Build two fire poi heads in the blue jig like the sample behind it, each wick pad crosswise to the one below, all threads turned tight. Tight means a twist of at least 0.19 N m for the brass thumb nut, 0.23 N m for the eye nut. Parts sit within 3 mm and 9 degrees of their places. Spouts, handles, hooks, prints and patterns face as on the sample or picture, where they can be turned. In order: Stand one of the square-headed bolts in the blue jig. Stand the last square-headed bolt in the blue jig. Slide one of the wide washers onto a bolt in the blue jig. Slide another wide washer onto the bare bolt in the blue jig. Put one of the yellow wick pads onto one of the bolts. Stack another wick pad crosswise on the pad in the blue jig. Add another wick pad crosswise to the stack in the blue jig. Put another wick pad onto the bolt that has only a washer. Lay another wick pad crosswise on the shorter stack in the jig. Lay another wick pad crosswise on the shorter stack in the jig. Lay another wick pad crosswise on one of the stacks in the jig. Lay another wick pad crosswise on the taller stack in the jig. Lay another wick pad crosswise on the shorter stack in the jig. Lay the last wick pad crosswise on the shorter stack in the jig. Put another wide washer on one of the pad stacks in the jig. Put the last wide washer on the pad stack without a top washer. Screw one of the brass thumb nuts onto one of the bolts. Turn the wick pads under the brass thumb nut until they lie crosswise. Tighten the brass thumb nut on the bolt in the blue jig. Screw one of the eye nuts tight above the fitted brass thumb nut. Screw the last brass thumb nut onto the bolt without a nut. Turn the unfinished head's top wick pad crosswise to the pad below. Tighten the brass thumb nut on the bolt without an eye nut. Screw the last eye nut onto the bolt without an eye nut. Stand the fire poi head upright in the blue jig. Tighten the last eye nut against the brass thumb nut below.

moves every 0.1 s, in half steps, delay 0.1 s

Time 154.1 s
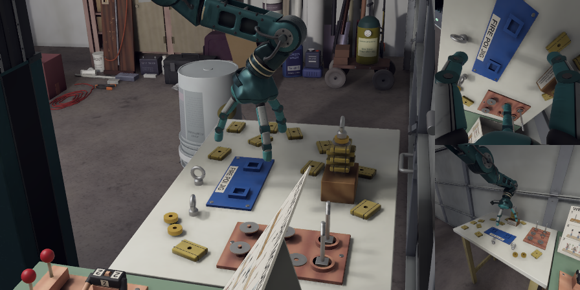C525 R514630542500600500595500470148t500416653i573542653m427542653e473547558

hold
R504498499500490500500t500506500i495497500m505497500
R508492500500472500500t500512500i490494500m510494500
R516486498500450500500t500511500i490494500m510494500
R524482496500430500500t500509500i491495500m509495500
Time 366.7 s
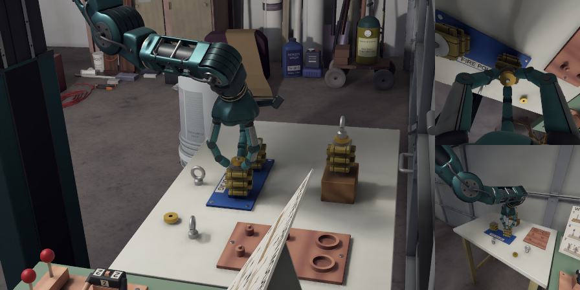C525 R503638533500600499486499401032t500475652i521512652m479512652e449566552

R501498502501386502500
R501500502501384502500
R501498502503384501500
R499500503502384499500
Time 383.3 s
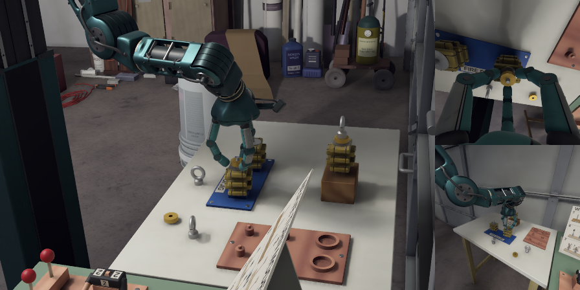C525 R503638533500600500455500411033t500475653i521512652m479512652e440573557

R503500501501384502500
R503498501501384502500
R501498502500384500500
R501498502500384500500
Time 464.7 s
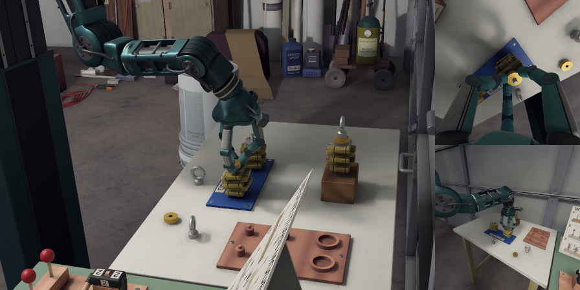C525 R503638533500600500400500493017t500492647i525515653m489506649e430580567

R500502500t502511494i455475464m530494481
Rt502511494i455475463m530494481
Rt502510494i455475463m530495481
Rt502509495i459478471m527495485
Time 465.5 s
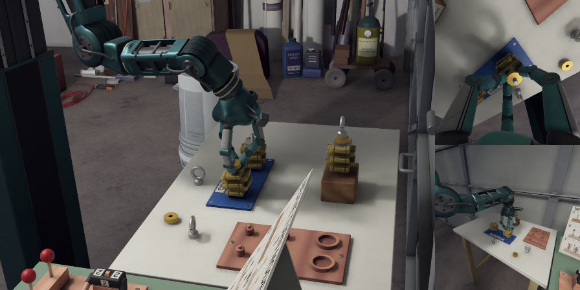C525 R503638533500600500400500494020t500491648i527516654m488507650e430580567

Rt500498500i500500499m499501499
Rt500495500i502501499m496502500
Rt500485503i505503499m488507502
Rt500484503i505503499m485508503
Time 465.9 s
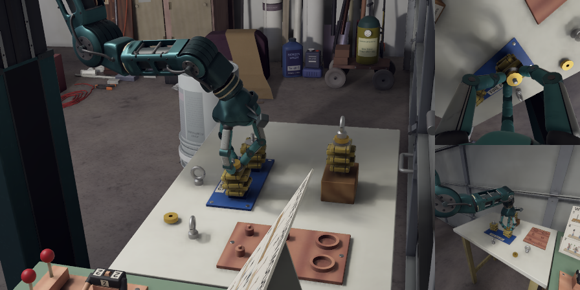C525 R503638533499600500400499494030t500484649i530517653m483510650e430580567

Rt500487503i502501500
Rt500493502i498499500m496503502
Rt500497501i496498500m500500501
Ri495497499
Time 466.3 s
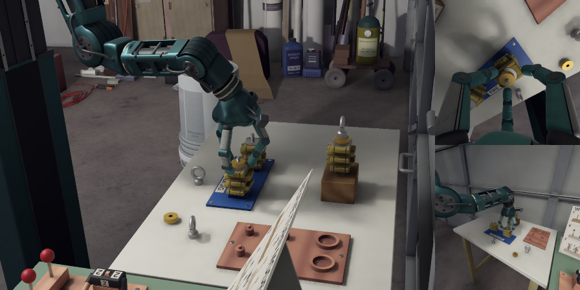C525 R503638533500600500400500494048t500471652i531518653m473516652e430580567

Ri496498500
Ri497498500
hold
hold
hold
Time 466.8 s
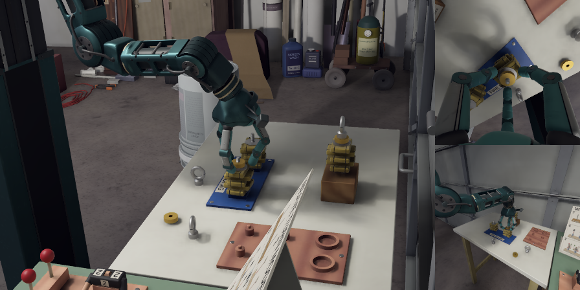C525 R503638533500600500400500494044t500470652i526515652m474515653e430580567

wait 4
Rt500504500i497498500m503498500
Rt500508497i490494496m510494496
Rt500501500i498499500m502499500
R498500501499498498500t500506498i492496497m508496497
Rt500514495i483490492m517490492
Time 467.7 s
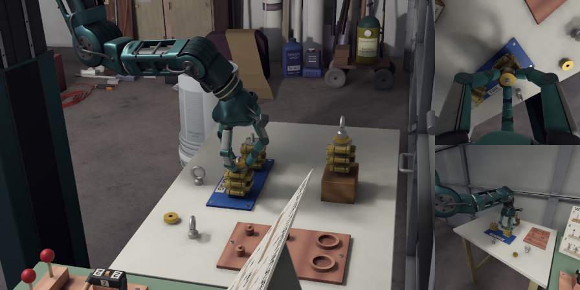C525 R503638533500600500400500494032t500475651i521512651m479512651e430580568

R499500498500496500500t500501500i498499500m502499500
R502498499500490500500t500495502i506504503m494504503
R500498500500480500500t500494502i507504503m492504503
R498500501501456502500t500496502i506503502
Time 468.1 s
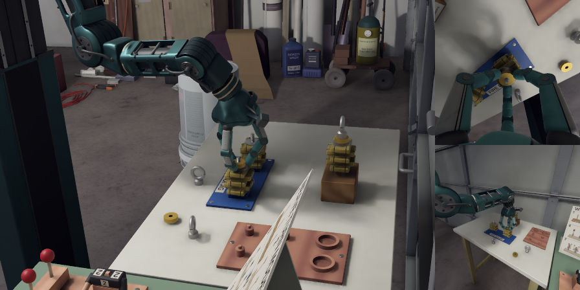C525 R503638533500600499400500490028t500476651i519511651m481511651e430580567

R500500500501432502500t500499500i502501500m498501500
R502498499500420500500
R502498499502420499500i499499500m501499500
R502498499502430499500
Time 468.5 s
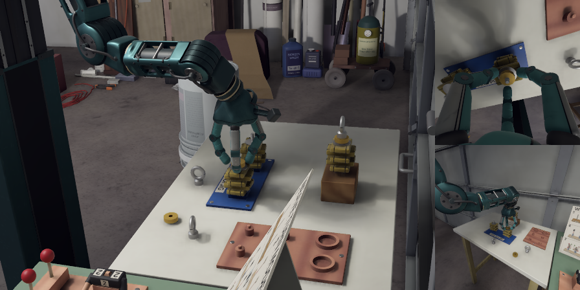C525 R503638533500600499414499450038t500473652i524514653m476514653e434577563

R500498500500446500500
R500498500500470500500
hold
hold
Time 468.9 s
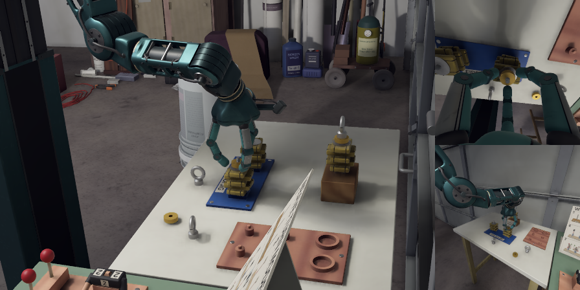C525 R503638533500600500440500420036t500473652i523513653m477513653e439574558

hold
Rt500504501i495497500m505497500
hold
Rt500505500i495497499m505497499
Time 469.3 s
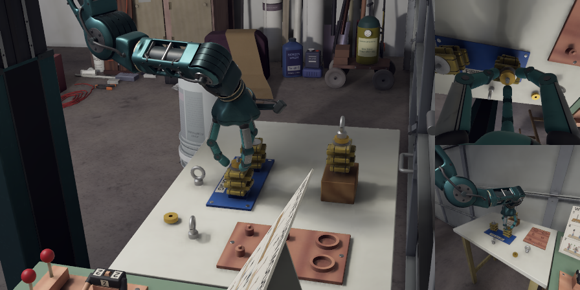C525 R503638533500600500440500420032t500475653i521512653m479512653e440574558

Rt500506500i495497500m505497500
Rt500506500i499499500m505497500
Rt500503498i496498498m504498498
Rt500506496i490494494m509495494
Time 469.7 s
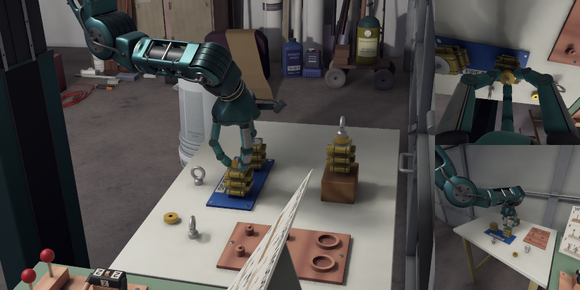C525 R503638533500600500440500420026t500479654i519511654m482510654e440574558

Rt500508496i488493494m510494494
R500500500i490494495
hold
hold
Rt500513494i483490491m516491491
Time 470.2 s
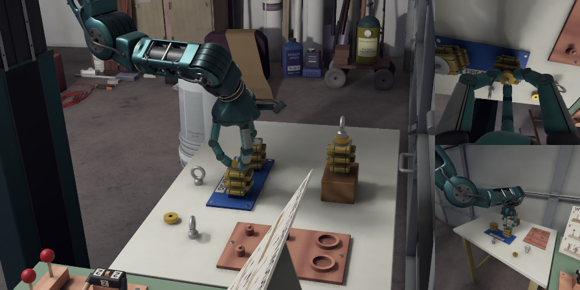C525 R503638533500600500440500420024t500479653i517510652m483510652e439574558

R500500500500502500500t500521489i475485484m525486484
R500500500500510500500t500523487i472484481m527484481
R499498498501518502500m527485482
R499498498501528502500i473485482
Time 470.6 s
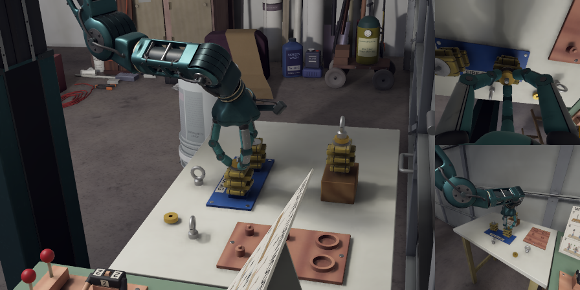C525 R503638533500600500436500423022t500480652i516509652m484509651e439574558

R499500498500534500500
R498500501499532498500
R500500500500526500500t500526485i471483479m529483479
R500500500500516500500t500530483i468481475m531482476
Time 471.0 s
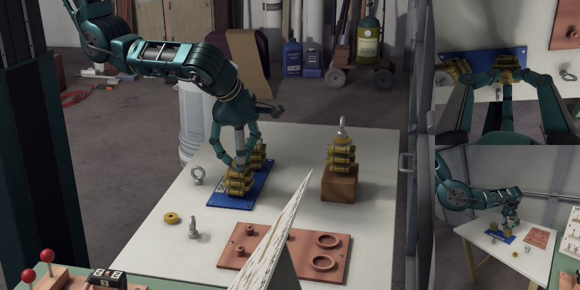C525 R503638533500600500420500440021t500478652i516509652m485509651e436576561

R503500501t500533479i465480471m533481472
Rt500533480
Ri466480472m533481473
R502498499500504500500i466479472
R502500499500510500500
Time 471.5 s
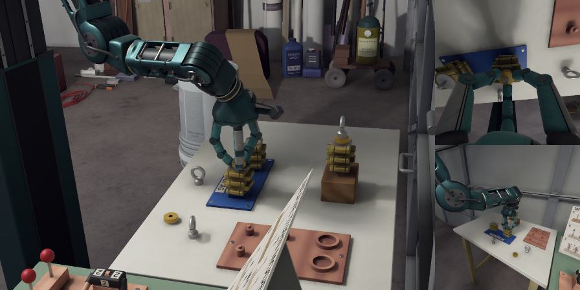C525 R503638533500600500419500441021t500478652i515509651m486508651e435576561

R503500501498516501500
R503498501498522501500i467479472m532480473
R502500499500526500500i466479472m532480473
R502500499500526500500i466478472m532480474
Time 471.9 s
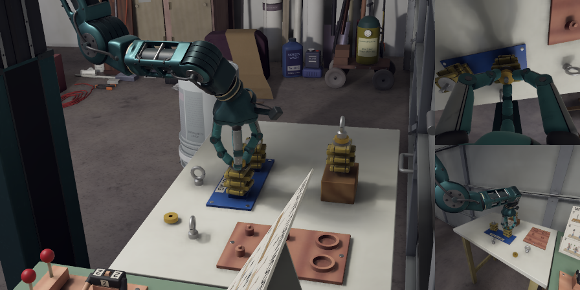C525 R503638533500600500415500448021t500478652i516509651m486508651e434577562

R501500497500522500500i465477471m532480474
Rt500529482i462476469m531480474
R500500500500506500500t500528482i462476468m531481474
R500500500i462475468m531481474
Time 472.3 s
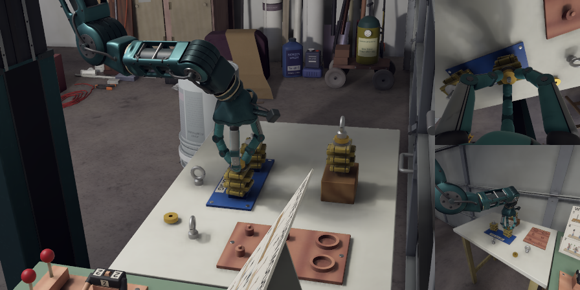C525 R503638533500600500409500459021t500483651i519511653m486508650e433578563

Ri461475468m531481475
Rt500527483i461475468
Ri461475468
Ri461475468
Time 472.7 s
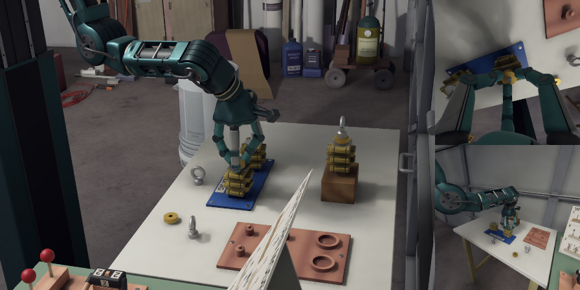C525 R503638533500600500408500460020t500483651i520511653m487508650e433578564

R499498498i461475467
Rt501527483i461475467m531483475
Rt501527483i461475467m532483475
Rt501527483i461475467m532483475
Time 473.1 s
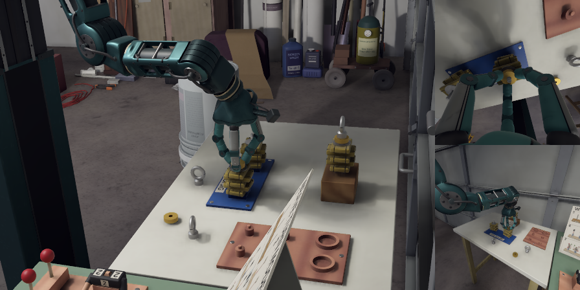C525 R503638533500600500409500460020t500483651i520511653m487508650e433578564

Rt501527483i461475467m532483475
Rt500514493i478485487m518491490
Rt500501500i499500500m501500500
Rt500499500i501500500m499500500
Rt500499500i501500500m499501500
Rt500498499i500500499m499501499
